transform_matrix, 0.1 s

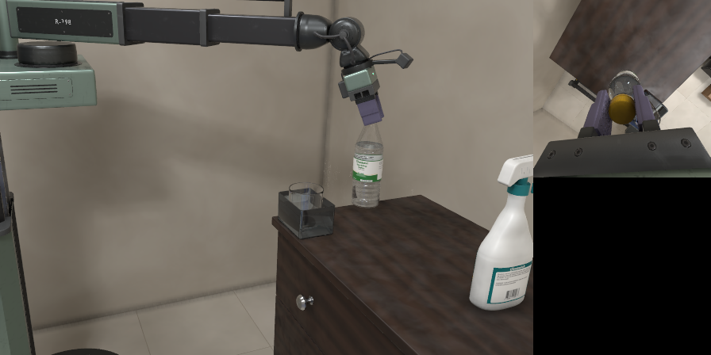R 679 -551 265, 29 -25 -92, -66 -75 0, 31. Base. Camera 28 -1470 504, 38 86 -33, 92 -39 3
matrix: 0.693 -0.661 0.288 0.679 -0.611 -0.750 -0.251 -0.551 0.382 -0.002 -0.924 0.265; gripper: 0.031
base: 0.000 0.000 0.000

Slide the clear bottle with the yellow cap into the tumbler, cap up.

matrix: 0.693 -0.661 0.288 0.680 -0.611 -0.750 -0.252 -0.552 0.382 -0.002 -0.924 0.293; gripper: 0.000
